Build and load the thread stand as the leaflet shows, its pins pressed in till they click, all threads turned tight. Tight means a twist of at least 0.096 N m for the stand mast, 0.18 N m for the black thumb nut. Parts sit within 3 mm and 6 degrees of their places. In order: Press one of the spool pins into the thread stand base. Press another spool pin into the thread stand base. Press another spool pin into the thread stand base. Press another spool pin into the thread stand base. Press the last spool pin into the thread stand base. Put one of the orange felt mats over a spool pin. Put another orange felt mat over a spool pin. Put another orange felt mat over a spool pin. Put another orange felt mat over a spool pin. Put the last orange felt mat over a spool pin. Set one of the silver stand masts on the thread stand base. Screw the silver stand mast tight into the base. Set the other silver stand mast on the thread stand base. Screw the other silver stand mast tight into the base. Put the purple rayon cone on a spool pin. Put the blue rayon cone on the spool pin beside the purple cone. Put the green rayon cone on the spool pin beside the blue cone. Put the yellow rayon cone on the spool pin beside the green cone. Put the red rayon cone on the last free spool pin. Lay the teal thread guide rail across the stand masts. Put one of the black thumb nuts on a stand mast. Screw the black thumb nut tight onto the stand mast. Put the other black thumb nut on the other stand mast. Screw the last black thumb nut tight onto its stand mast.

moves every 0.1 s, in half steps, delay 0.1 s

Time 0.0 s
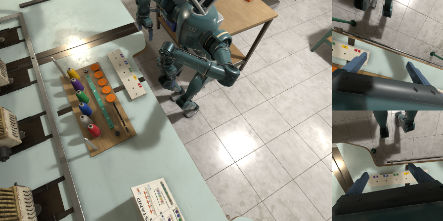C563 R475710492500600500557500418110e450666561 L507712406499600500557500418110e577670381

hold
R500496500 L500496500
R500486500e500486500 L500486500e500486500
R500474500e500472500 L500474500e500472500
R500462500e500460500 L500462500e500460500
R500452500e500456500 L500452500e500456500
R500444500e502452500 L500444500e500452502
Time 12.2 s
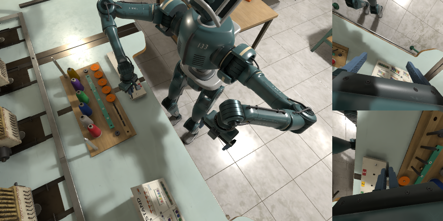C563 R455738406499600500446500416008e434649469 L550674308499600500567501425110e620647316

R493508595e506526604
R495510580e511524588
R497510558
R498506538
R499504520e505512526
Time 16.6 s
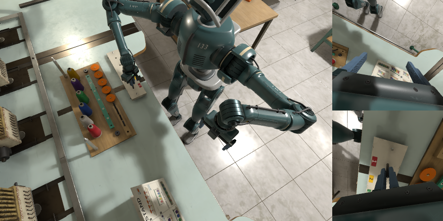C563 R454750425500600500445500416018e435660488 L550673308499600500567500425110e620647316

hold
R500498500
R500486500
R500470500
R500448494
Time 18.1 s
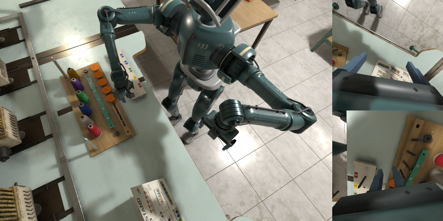C563 R448736382500600501445501416027e435655451 L550674308499600500567500425110e620647316

R486502395
R489508404
R489512420
R491512444
R494510464
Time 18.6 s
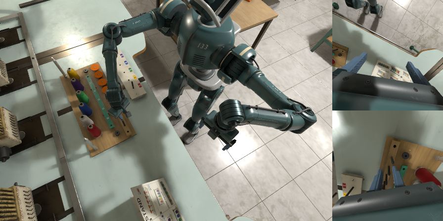C563 R446738360500600501445501416027e443661431 L550674308499600500567500425110e620647316

R495506482
hold
hold
hold
hold
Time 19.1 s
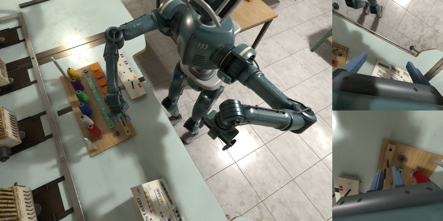C563 R445739358500600501445500416027e445662429 L550674308499600500567500425110e620647316

R500516500
R498532500
R500542500
R500542500
R500542500
R498534500
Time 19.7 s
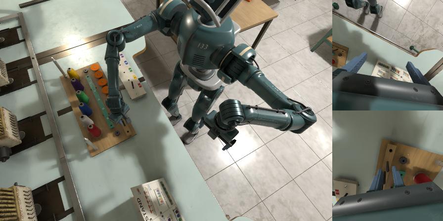C563 R445747358500600501445500416027e446667427 L550674308499600500567500425110e620647316

R500520500
hold
hold
R500500500498500500474
hold
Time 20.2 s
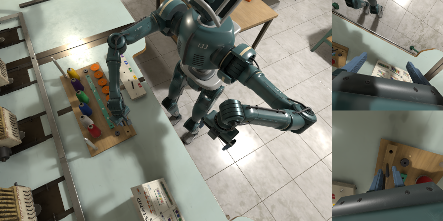C563 R445751358499600501445500416027e446669427 L550674308499600500567500425110e620647316

hold
hold
hold
hold
R500498500
R500492500
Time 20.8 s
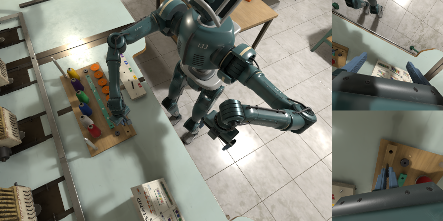C563 R445751358500600500445500416008e446669427 L550674308499600500567500425110e620647316

R500482500
R500472500
R500466500
R500470500
R500478500
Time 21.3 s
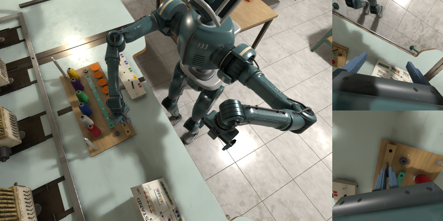C563 R445745358499600500445499416008e445665428 L550674308499600500567500425110e620647316

R502488500
hold
hold
hold
R503494514
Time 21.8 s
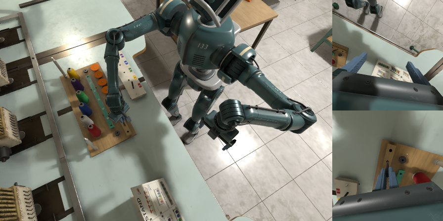C563 R445743358499600500445500416008e445664429 L550674308499600500567500425110e620647316

R510486529
R519478553
R526480573502500500500e471466560 Le500500500
R523486595e468464578
R514492609
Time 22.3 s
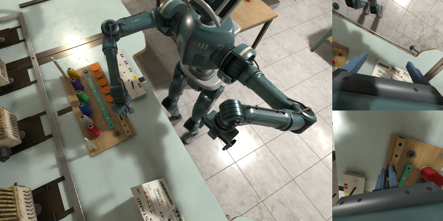C563 R450739373499600500445499416008e438657442 L550674308499600500567501425110e620647316

R503494616
R493494617
R489496617
R489496619
R489500619
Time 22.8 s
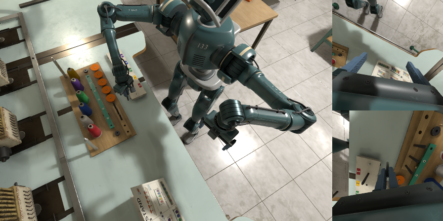C563 R449737403500600500445500416008e433654470 L550674308499600500567501425110e620647316

R489502617502500500500
R489506615e523502615
R490508613
R492510603
R493512587
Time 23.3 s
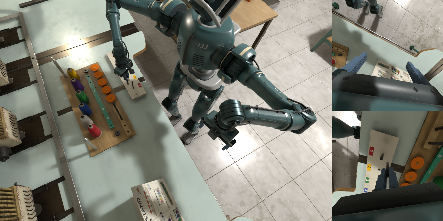C563 R446738432500600500445500416008e439656501 L550674308499600500567501425110e620647316

R494510564
R494508542
R497504522
hold
R500500500
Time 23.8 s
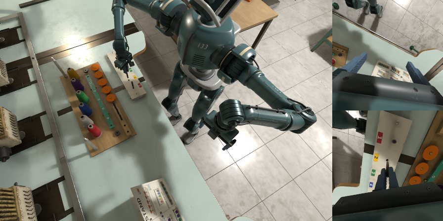C563 R445740442500600500445500416008e445659511 L550674308499600500567501425110e620647316

hold
R500504498
R500518500
R500532500
R500534502
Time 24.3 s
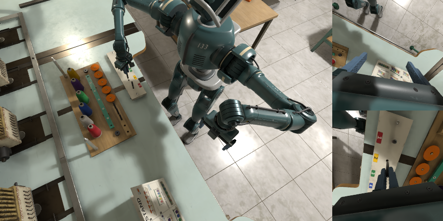C563 R445743442500600501445501416008e444659510 L550674308499600500567500425110e620647316

R500526500
R500520500
R500516500
R500510500
hold
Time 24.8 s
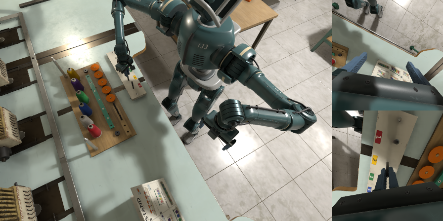C563 R445748442500600501445500416008e443660508 L550674308499600500567501425110e620647316

hold
R500510500
R500518500
R498522500
R498524500
R498528500e500516496
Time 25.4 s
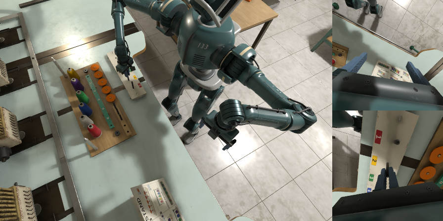C563 R445750442500600501445501416008e442661507 L551674309499600500567501425110e620647316

R500530500
hold
R498532502
hold
hold
R498524502498500500500
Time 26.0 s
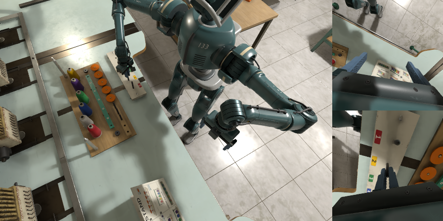C563 R445751442499600501445501416008e442662507 L551674309499600500567501425110e620647316

R498516502
R498506502
R498500500
R498498500
hold
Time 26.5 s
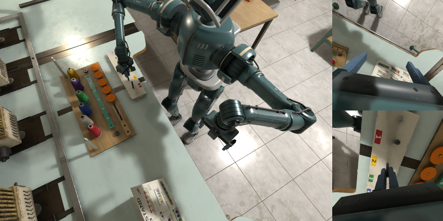C563 R445751442500600501445500416008e443662508 L550674308499600500567501425110e620647316

hold
R498498500500500500513
hold
hold
hold
R502498500
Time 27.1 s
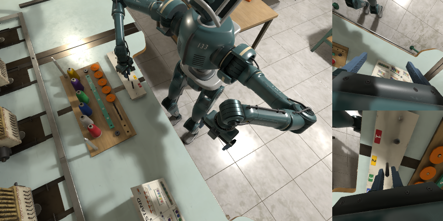C563 R445750442500600501445500416021e443662508 L550673308499600500567500425110e620647316

R502484500
R500468498500500500505
R497444490
R499432474
R497444440
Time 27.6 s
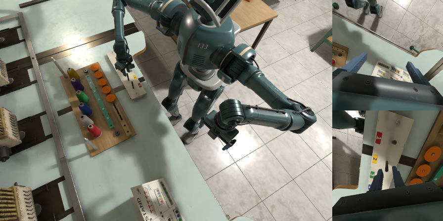C563 R445740439500600500445500416026e444660510 L550673309499600500567500425110e620647316

R493468408
R492488388
R491498384e459484378
R493502384
R491502382
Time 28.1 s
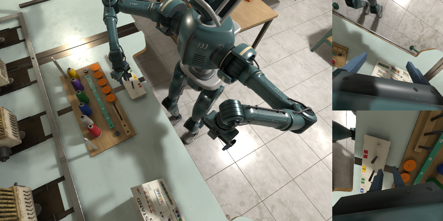C563 R443736413500600501445501416026e434656482 L550673308499600500567500425110e620646316

R491504384
R491502384
R491502384
R492502386
R492506396
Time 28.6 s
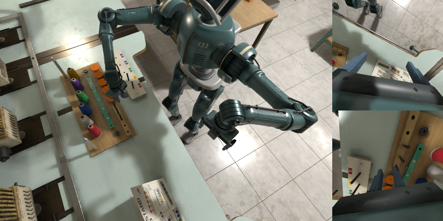C563 R441736383500600501445501416026e435659453 L550674308499600500567500425110e620646316

R493512412
R494514438
R494512460
R495506480
hold
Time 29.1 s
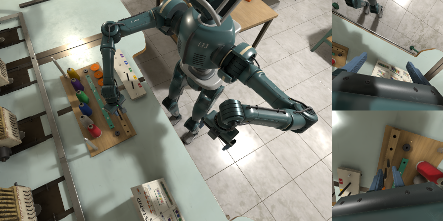C563 R440739368500600501445501416026e439663438 L550674308499600500567500425110e620646316

hold
hold
hold
R500516502
R500530502
R500542502
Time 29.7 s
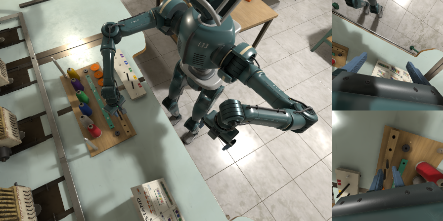C563 R440741368499600501445500416026e439663439 L550674308499600500567501425110e620646316

R498542500
R500542502
R498534500
R500520500
hold
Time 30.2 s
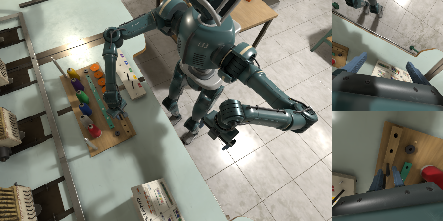C563 R439751368499600501445500416026e441669437 L550674308499600500567500425110e620646316

hold
R500500500500500502474
hold
hold
hold
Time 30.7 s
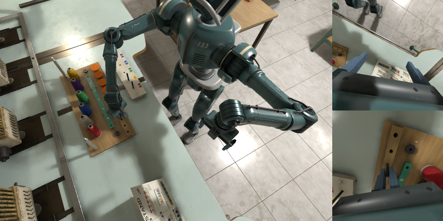C563 R439751368498600501446500416009e441669437 L550674308499600500567500425110e620646316

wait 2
R500498500
R500492500
R500482500
R500472500
R500466500
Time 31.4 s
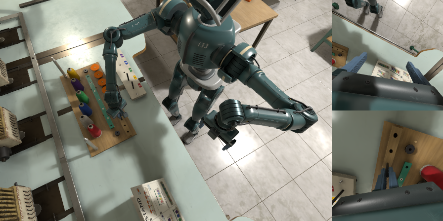C563 R440749368498600501445500416008e440667438 L550674308499600500567500425110e620646316

R500470500
R500478500
hold
hold
hold
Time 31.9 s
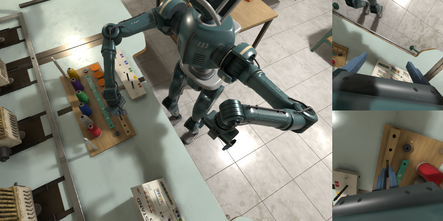C563 R440743368499600501445500416008e440665438 L550674308499600500567500425110e620646316

R505492512
R508482528
R513472547
R518468565500500498500
R521476587
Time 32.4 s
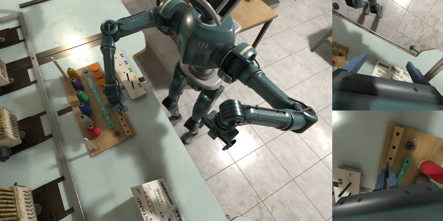C563 R442739375498600500446499416008e436661447 L550674308499600500567501425110e620646316

R518488603
R506498612
R494498613e494486607
R486500613
R486500611
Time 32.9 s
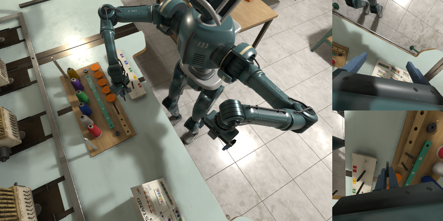C563 R443736401499600500446500416008e433658474 L550673308499600500567501425110e621646316

R486500611
R486500611
R486502611
R486504611
R486506611
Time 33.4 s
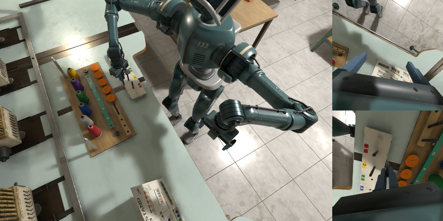C563 R440736430500600500445500416008e441659504 L550674308499600500567501425110e621646316

R486510609
R487514597
R491516583
R493512558
R494508538
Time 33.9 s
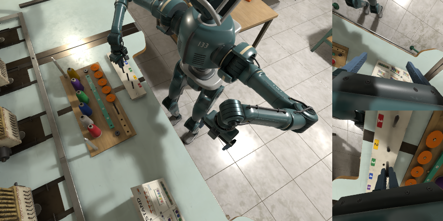C563 R437739453500600500446500416008e453660522 L550674309499600500567501425110e621646316

R497506518
R498502506
hold
hold
R500518500e500514500 Le496508498
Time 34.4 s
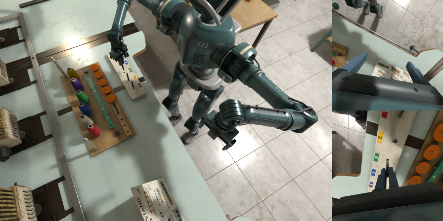C563 R436740459500600501445500416008e456661526 L550674308499600500567500425110e621646316

R500534500
R500536500
R500524500
R500520500
R498516500
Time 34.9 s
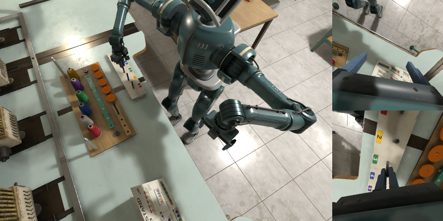C563 R436747459500600501445500416008e455663524 L550673308499600500567500425110e620647316

R500510500
hold
hold
R500508500
R500516500
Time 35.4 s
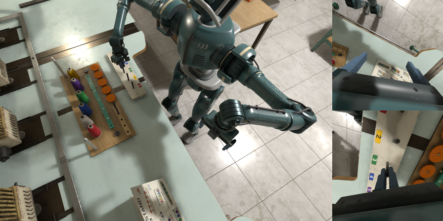C563 R436749459500600501445500416008e454663524 L550674308499600500567500425110e620647316

R500522500
R500524500
R500526500
R500528500
R500530500
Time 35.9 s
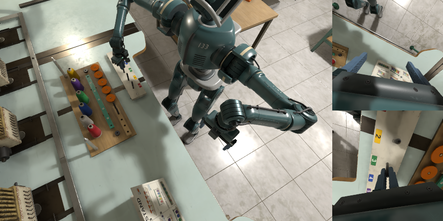C563 R436751459499600501446501416008e453663522 L551674308499600500567501425110e620647316

hold
hold
R500522502
R500514502
R500506502
R500500500
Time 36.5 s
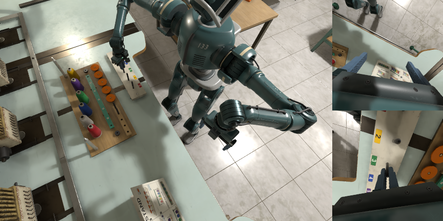C563 R436751459500600501446500416008e454663523 L550674308499600500567501425110e620647316

R500498500
hold
hold
R500498500500500500513
hold
hold
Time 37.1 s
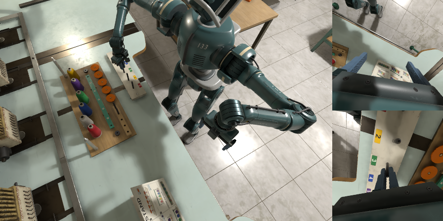C563 R436751459500600501446500416013e454663523 L550673308499600500567500425110e620647316

hold
R500498500
R500486500
R500470498
R500448492
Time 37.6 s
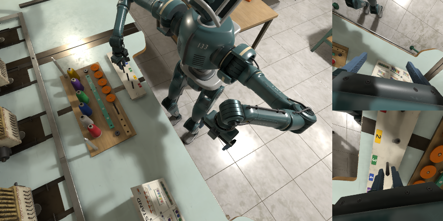C563 R436747458500600501445500416021e455663524 L550674308499600500567500425110e620647316

R501434480500500500505
R499442448
R499462416
R496484396
R498496390
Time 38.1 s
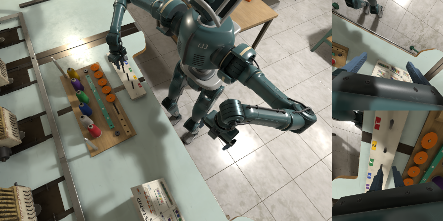C563 R436736446500600501446500416026e450662519 L550674309499600500567500425110e620647316

R498502388e438490393
R498502388e448492391
R498502388e460494390
R498502390e468502392
R498500388e478500391
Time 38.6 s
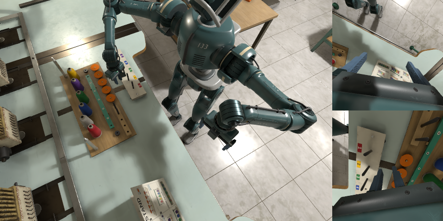C563 R435736414500600501445501416026e434660485 L550674308499600500567500425110e620647316

R498502390e486502393
R498502390
R498504392
R499506404
R497510420
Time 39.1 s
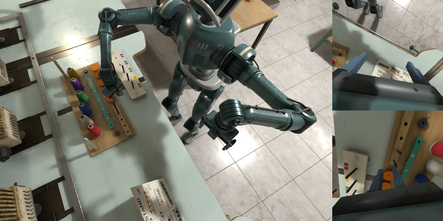C563 R435737389500600501445501416026e433661462 L550674308499600500567500425110e620647316

R497512442
R498512462
R499506482498500500500
R500502494
hold
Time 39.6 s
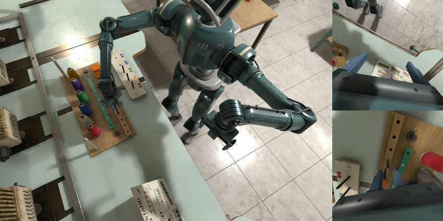C563 R434739378500600501445500416026e436664449 L550674308499600500567500425110e620647316

hold
R498516500
R498530500
R500542502
R500542500
